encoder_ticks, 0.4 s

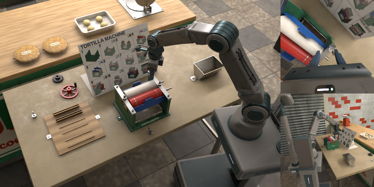R joints 29 31 -21 99 14 52 -31, 432 -361 994, 1 0 -100, -41 -91 0, 48. Torso joints 545. Base. Camera 758 671 2103, -16 -63 -76, -98 20 4
2375,2401,1812,3177,2204,2638,1695,48,545,0,0,2048

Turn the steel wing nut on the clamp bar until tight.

2352,2384,1827,3202,2189,2627,1677,48,545,0,0,2047
